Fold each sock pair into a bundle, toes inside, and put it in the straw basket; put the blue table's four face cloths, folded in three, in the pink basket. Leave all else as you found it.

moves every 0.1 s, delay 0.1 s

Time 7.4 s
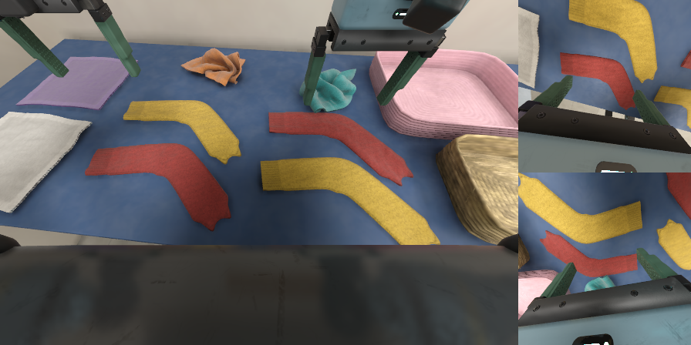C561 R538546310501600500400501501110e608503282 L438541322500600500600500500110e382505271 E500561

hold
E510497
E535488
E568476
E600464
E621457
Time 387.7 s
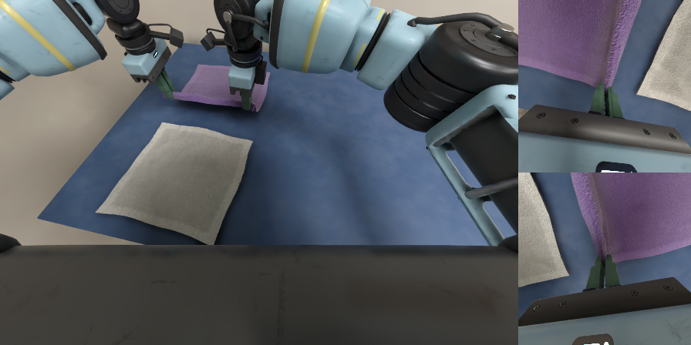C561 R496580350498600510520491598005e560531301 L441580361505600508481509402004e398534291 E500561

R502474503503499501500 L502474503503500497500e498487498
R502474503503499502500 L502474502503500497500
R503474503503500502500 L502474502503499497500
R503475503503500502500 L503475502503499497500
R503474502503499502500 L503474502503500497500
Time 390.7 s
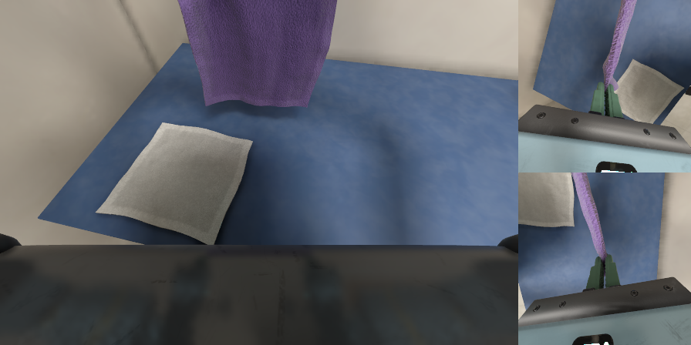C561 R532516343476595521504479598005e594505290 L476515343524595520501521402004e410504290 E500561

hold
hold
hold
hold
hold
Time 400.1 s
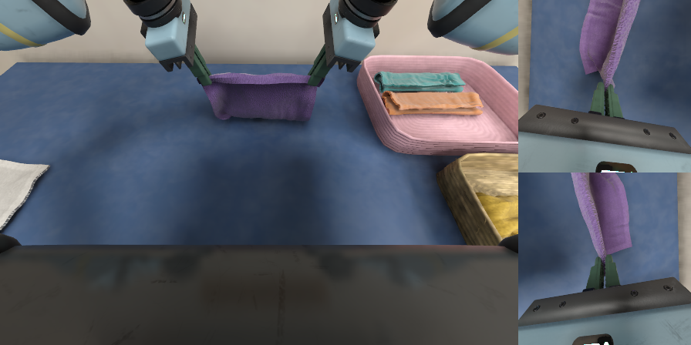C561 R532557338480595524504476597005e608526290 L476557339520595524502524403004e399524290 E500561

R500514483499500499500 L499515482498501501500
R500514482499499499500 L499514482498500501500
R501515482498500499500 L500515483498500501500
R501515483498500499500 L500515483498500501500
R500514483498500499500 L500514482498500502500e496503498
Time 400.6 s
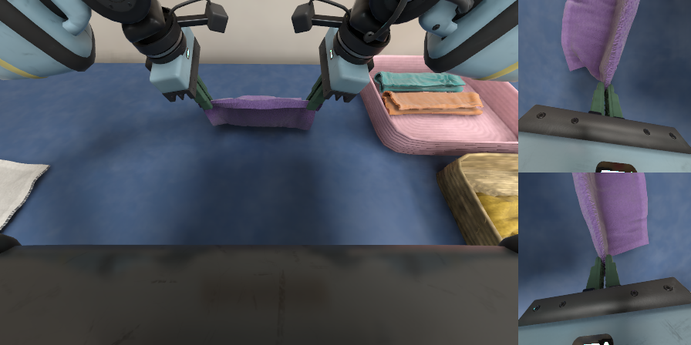C561 R532565329482596522503478598005e611528288 L476565329518596522501522402004e395528289 E500561

R500514482497500498500 L500514482497500502500e496502498
R500514481497500498500 L500514482497500502500e498503499
R500514482497500498500 L500514481496501502500e498503499
R500514482496500498500 L500514481496501502500
R500512482496500499500 L500512483496500501500
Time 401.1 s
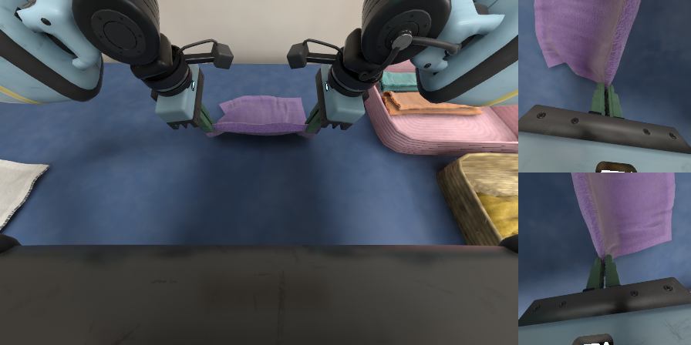C561 R532573319485597518502483598005e613531287 L476572320515597517500517402004e394529288 E500561

R500508489 L499508489
R500503496
hold
hold
hold
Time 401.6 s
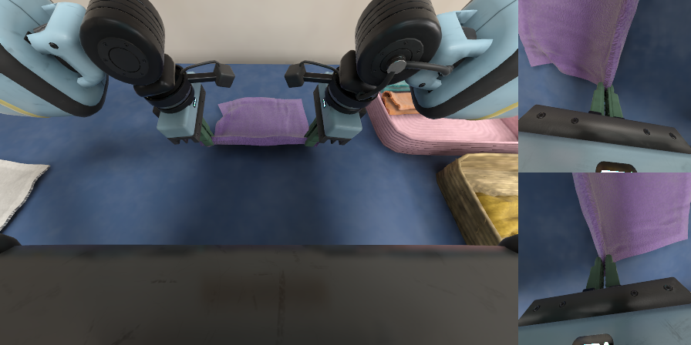C561 R532576314486598514502486599005e613533287 L476576315514598514500514401004e393531287 E500561

R500497495499500499500 L500497494499500501500
R500495489498499499500 L500495489498500501500
R500494486498499500500 L500495487497501500500
R501496486498500500500 L500497486497501500500
R501499487497500500500 L500499486497500500500
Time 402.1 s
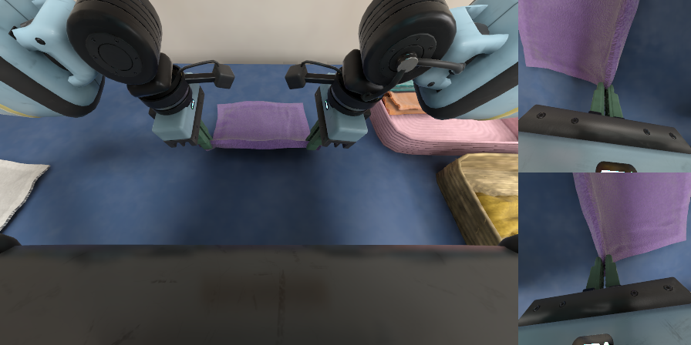C561 R532574310486598512501488599005e614532287 L476574310514598512500512401004e393530287 E500561

R500501487497500500500 L500500486497500500500
R500502486497500500500 L500502486497500500500
R500503487497500500500 L500503487497500500500
R500502492 L500502492
L499501497
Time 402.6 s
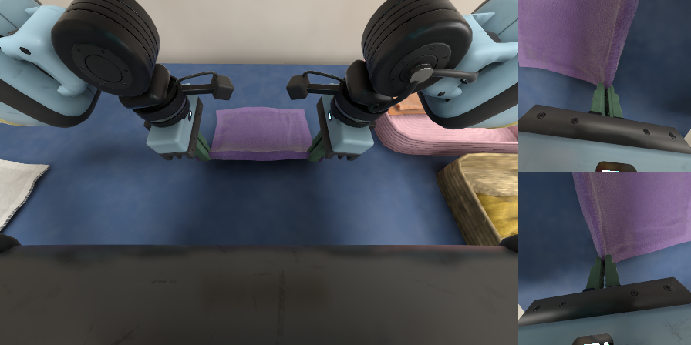C561 R532575303486599507501493600005e614533286 L476575303514599507500507400004e392531287 E500561

hold
L500500500
hold
R501501500 L500501500
R500507500498500499500 L500507500497500501500
R500513501495500499500 L500513501495500501500
R500512503494499499500 L500512502494501501500
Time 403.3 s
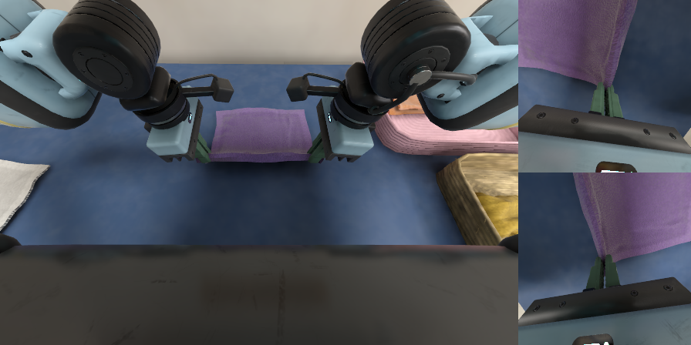C561 R532576303486599506501494600005e614533286 L476576303513599506500506400004e392532287 E500561

R500507504494499499500 L500507503494501501500
R500502506494500499500 L500502506493500501500
R500499509493500499500 L500499509492501501500
R500498512493499499500 L500497512492501501500
R500498514493499499500 L500497513493500501500e508497505
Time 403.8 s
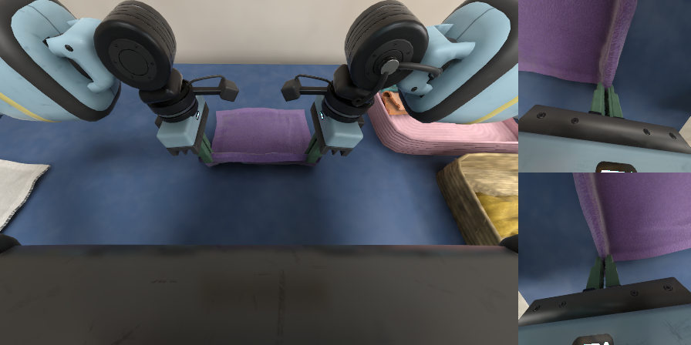C561 R532579306488599494501506600005e612536288 L476579306512599493499493400004e395534289 E500561

R500498513493500499500 L500499513493500501500e508497505
R500499512493500499500e492497505 L500500512493500501500
R500501512493499499500 L500501512493501501500
R500503512493499499500 L499502512494501501500
R500505511494500499500 L500504512494500501500
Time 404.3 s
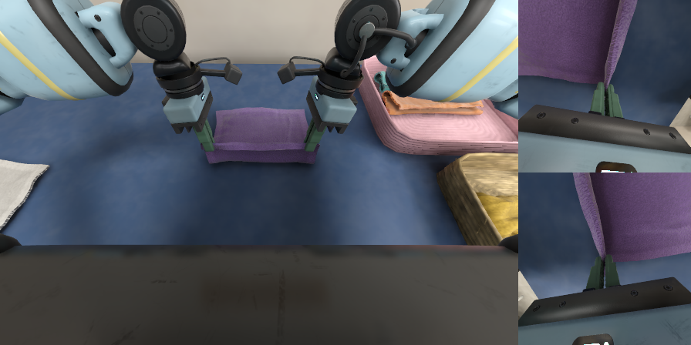C561 R532578312490598480500520598005e607535291 L476579312510598480498480402004e400533292 E500561

R500505511494500500500 L500505511493500500500
R500505511494500500500 L500506510493500500500
R500506510494500499500 L500506510494500501500
R500507510494499499500 L500506510494501501500
R501508509494499499500 L500507509494501501500
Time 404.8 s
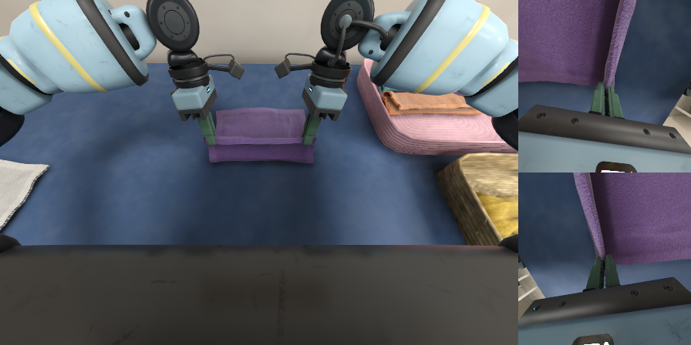C561 R532581318491595469500531595005e601537294 L476581318509595469498469405004e405536294 E500561

R501508509495500499500 L500508509494500501500
R500509508495500499500 L500509509494500501500
R500510508495500499500 L500510508495501501500
R500510507495499499500 L500510507495500501500
R500506505 L500506504
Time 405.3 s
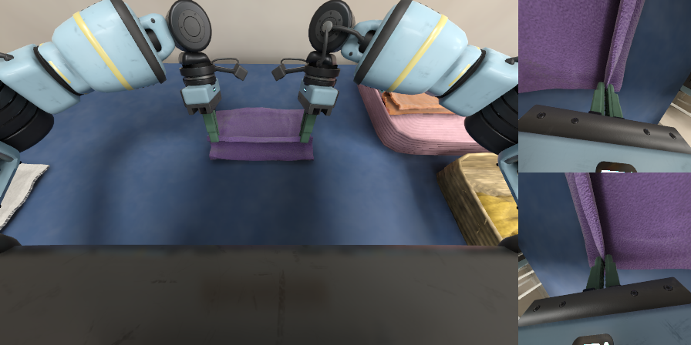C561 R532586323492591459499541591005e595540296 L476586323507591459498459409004e412539297 E500561

R500502502499500500500
hold
hold
R500500500
L500500500499500500500
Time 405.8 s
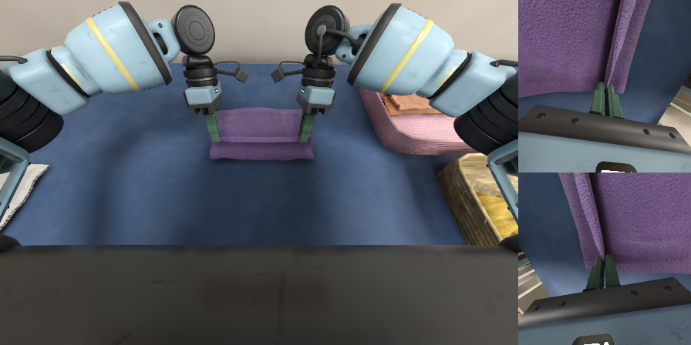C561 R532587324493590456499544590005e593541297 L476587324506590457498457410004e413540298 E500561

R500500500500500500503 L500500500500500500510
R500499501 L500500500500501500504
R500499501501500500505 L500499501501500500500
R500499501502500500500 L500499502
R500500502502500500506 L500499502502500500512
